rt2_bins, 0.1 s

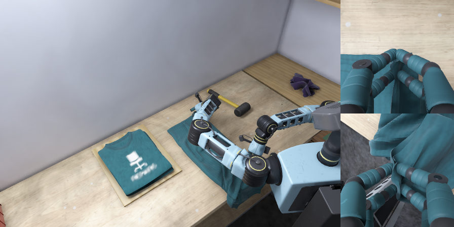R 229 180 1002, -31 30 -90, 78 -47 -42, 0, tips 19 -10 128, 19 6 127, -19 9 129, -19 -7 128. L 670 373 945, 52 33 -79, 52 -85 -2, 0, tips 19 4 131, 19 -6 132, -19 -8 130, -19 7 129. Base. Camera -437 549 2049, 71 -1 -71, -7 -100 -5

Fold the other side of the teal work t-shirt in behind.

0 125 133 124 133 126 133 255 128 128 128 128 128 128 128 128 128 128 128 128 127 129 126 128 128 128 255 128 128 128 128 128 128 128 128 128 128 128 128 128 128 128
